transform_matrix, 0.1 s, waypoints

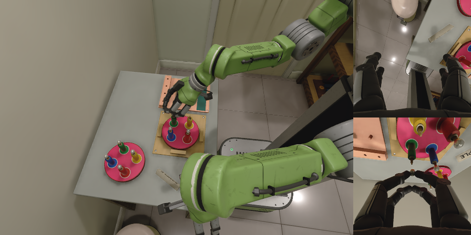R 537 22 129, 56 11 -82, -19 98 0, 8, tips 18 -11 146, 18 13 146, -18 6 144, -18 -7 144. L 425 331 165, -1 0 -100, 37 -93 0, 126, tips 18 74 147, 18 -74 147, -18 -74 147, -18 74 147. Base. Camera 468 393 696, 6 -51 -86, -99 -11 -1
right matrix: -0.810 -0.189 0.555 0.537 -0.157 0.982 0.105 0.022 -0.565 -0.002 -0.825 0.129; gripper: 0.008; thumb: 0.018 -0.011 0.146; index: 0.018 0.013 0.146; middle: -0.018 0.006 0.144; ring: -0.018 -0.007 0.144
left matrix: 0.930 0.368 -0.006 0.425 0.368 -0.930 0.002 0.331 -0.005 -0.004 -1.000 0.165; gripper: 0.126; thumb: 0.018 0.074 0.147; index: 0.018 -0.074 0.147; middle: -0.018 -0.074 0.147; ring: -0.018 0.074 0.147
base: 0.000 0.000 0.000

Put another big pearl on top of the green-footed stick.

right matrix: -0.809 -0.190 0.557 0.537 -0.175 0.981 0.079 0.021 -0.561 -0.033 -0.827 0.119; gripper: 0.000; thumb: 0.018 -0.007 0.144; index: 0.018 0.007 0.144; middle: -0.018 0.005 0.144; ring: -0.018 -0.007 0.145
left matrix: 0.934 0.358 -0.002 0.425 0.358 -0.934 -0.002 0.331 -0.002 0.001 -1.000 0.164
